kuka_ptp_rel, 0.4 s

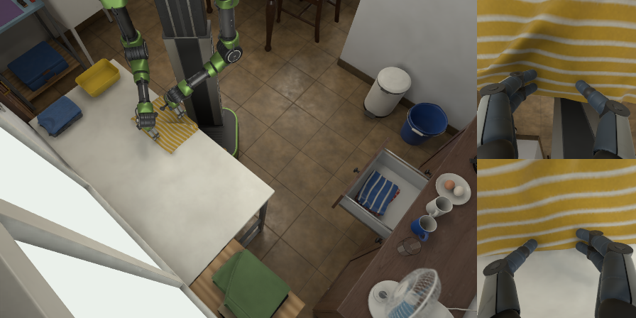R joints -9 -8 79 -23 -104 -38, 324 -223 264, -3 2 -100, 68 73 0, 59, tips 0 -39 146, 12 38 146, -12 38 147. L joints -61 -8 79 42 -63 90, 189 -99 264, 4 -2 -100, -68 -73 -1, 59, tips 0 39 145, 12 -37 146, -12 -38 146. Torso joints 842. Base. Camera 1211 321 1827, -42 -3 -91, -1 100 -3

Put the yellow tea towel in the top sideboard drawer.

R: PTP_REL {A1 -0.05, A2 0.39, A3 -1.08, A4 0.11, A5 0.61, A6 0.32}
R: GRIP(60.0)
L: PTP_REL {A1 -0.06, A2 0.38, A3 -1.23, A4 0.30, A5 0.65, A6 -0.58}
L: GRIP(59.8)
